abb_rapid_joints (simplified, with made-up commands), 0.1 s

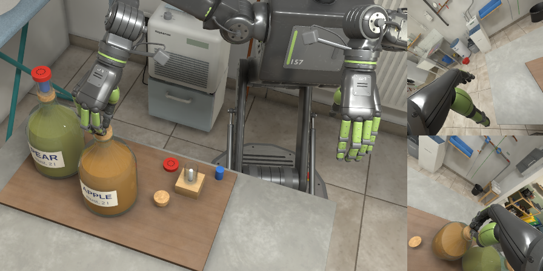R joints 1 117 9 95 -88 67 -138, 447 -519 275, 3 -2 -100, 86 -51 3, 3, tips 15 41 122, 23 57 124, 6 59 124, -10 40 66, -21 39 59. L joints 119 9 -81 83 82 -97 73, 481 -36 327, 0 0 -100, -100 0 0, 96, tips 15 12 123, 21 -106 124, 4 -106 125, -13 -107 122, -28 -104 102. Torso joints 316. Camera 1135 -353 1033, -66 5 -75, -1 100 7
T_ROB_R: MoveAbsJ [1.4,116.6,9.1,94.8,-87.7,67.3,-137.6], v10, fine, tool0;
T_ROB_R: g_MoveTo 2.6;
T_ROB_R: Set_thumb [15.3,40.6,122.0];
T_ROB_R: Set_index [22.9,57.0,124.2];
T_ROB_R: Set_middle [5.9,59.5,124.3];
T_ROB_R: Set_ring [-9.6,40.2,66.3];
T_ROB_R: Set_little [-21.1,39.2,59.4];
T_ROB_L: MoveAbsJ [119.4,9.1,-80.7,82.9,81.5,-97.1,72.7], v10, fine, tool0;
T_ROB_L: g_MoveTo 96.0;
T_ROB_L: Set_thumb [15.1,12.0,123.1];
T_ROB_L: Set_index [21.1,-105.7,124.2];
T_ROB_L: Set_middle [4.0,-106.2,125.3];
T_ROB_L: Set_ring [-12.5,-106.9,121.5];
T_ROB_L: Set_little [-28.1,-104.4,102.2];
Set_torso [316.3];

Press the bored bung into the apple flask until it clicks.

T_ROB_R: MoveAbsJ [0.6,115.7,8.0,95.6,-88.2,67.1,-137.3], v150, fine, tool0;
T_ROB_R: g_MoveTo 30.3;
T_ROB_R: Set_thumb [14.3,20.1,126.1];
T_ROB_R: Set_index [25.0,68.1,127.3];
T_ROB_R: Set_middle [6.9,64.0,127.2];
T_ROB_R: Set_ring [-9.6,40.2,66.4];
T_ROB_R: Set_little [-21.0,39.2,59.4];
T_ROB_L: MoveAbsJ [119.4,8.8,-80.7,82.4,81.5,-97.1,72.5], v20, fine, tool0;
